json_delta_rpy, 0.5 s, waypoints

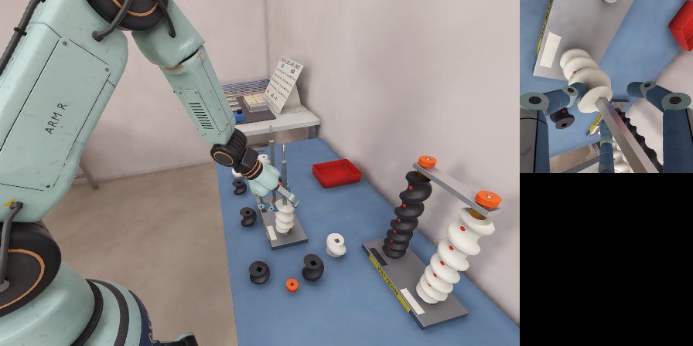R 502 86 147, 53 -19 -83, 78 -28 56, 60, tips 0 -38 147, 33 19 146, -33 19 146. Base. Camera 174 -351 619, 41 72 -56, 84 -53 -7

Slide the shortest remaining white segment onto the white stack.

{"arm": {"position": {"x": -3.6, "y": 1.1, "z": 2.3}, "rotation": {"roll": 0.3, "pitch": 0.1, "yaw": -0.1}, "grip": 0.51, "thumb": {"thumb_x": 0.0, "thumb_y": -6.9, "thumb_z": 0.0}, "index": {"index_x": 5.0, "index_y": 3.0, "index_z": 0.0}, "middle": {"middle_x": -5.0, "middle_y": 3.0, "middle_z": 0.0}}, "base": {"forward": -0.1, "left": 0.3, "turn_left": 0.0}}
